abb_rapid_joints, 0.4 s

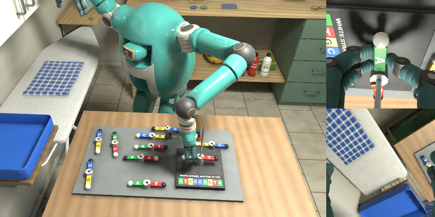R joints -8 147 62 89 -34 107 139, 313 -201 459, 0 0 -100, 0 100 0, 126, tips 0 -75 146, 12 74 147, -12 74 147. L joints 93 92 -96 96 -84 76 -127, 436 484 71, -5 13 -99, -86 -51 -2, 12, tips 0 14 145, 12 -15 146, -12 -15 146. Torso joints 468. Base. Camera 1139 822 949, -64 -43 -64, -56 83 0
T_ROB_R: MoveAbsJ [-7.7,147.0,62.2,89.3,-33.7,107.4,138.6], vmax, fine, tool0;
T_ROB_R: g_MoveTo 126.1;
T_ROB_R: Set_thumb [0.0,-74.9,145.6];
T_ROB_R: Set_index [11.5,73.6,146.7];
T_ROB_R: Set_middle [-11.5,73.6,146.7];
T_ROB_L: MoveAbsJ [93.3,91.7,-95.5,95.6,-83.8,75.9,-127.0], vmax, fine, tool0;
T_ROB_L: g_MoveTo 12.0;
T_ROB_L: Set_thumb [0.0,14.2,145.0];
T_ROB_L: Set_index [11.5,-15.1,146.2];
T_ROB_L: Set_middle [-11.5,-14.9,146.1];
Set_torso [468.0];
Set_base [0.0,0.0,0.0];

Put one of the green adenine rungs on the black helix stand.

T_ROB_L: g_MoveTo 20.3;
T_ROB_L: Set_thumb [0.0,19.3,145.4];
T_ROB_L: Set_index [11.5,-19.7,146.5];
T_ROB_L: Set_middle [-11.5,-19.4,146.3];
